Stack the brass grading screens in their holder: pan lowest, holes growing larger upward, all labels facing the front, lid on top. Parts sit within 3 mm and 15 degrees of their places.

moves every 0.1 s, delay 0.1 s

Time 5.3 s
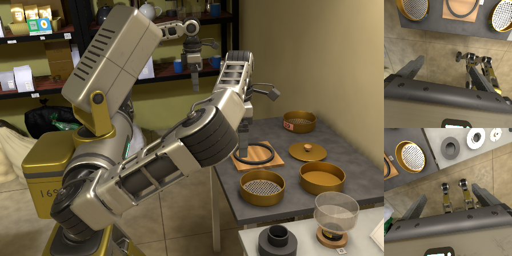C527 R523614452500600500505500400110e501569384 L494610563500600500505500400110e423567559

hold
B500500502
B500500509
B500500519
B500500528
L499500501 B500500537
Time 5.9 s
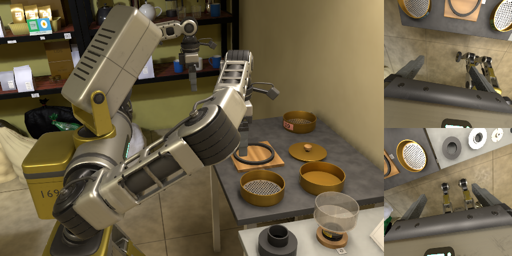C527 R523614454500600500507500400110e503569386 L491610564500600500507500400110e420567559

R500500501 B500500545
B500500553
B500500560
L499500500 B500500566
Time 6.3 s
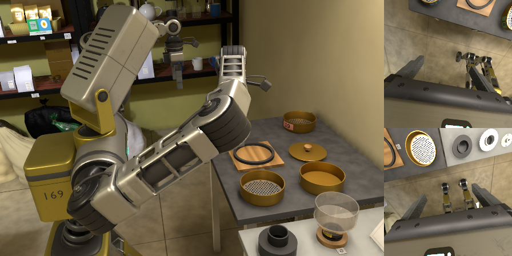C527 R520614467500600500520500402110e509569397 L475610573500600500520500402110e405567558

B500500572
B500500576
R499500501 B500500580
B500500582
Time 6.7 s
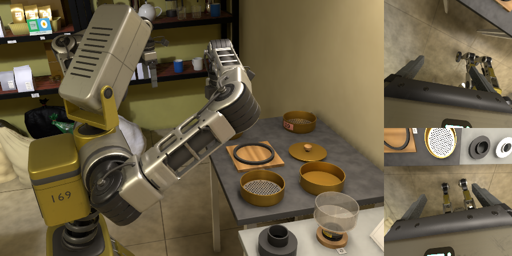C527 R514614485500600500537500407110e517569416 L450610580500600500537500407110e381567552

L499500500 B500500583
B500500583
B500500583
B500500581
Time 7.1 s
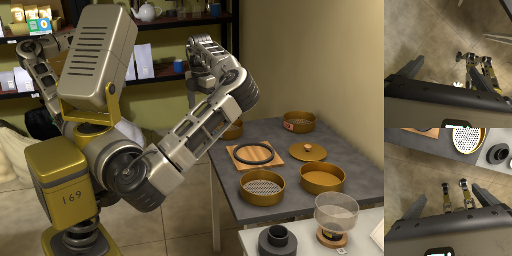C527 R499614508500600500561500421110e520569440 L412610582500600500561500421110e355567539

B500500578
B500500574
L501500500 B500500569
B500500563
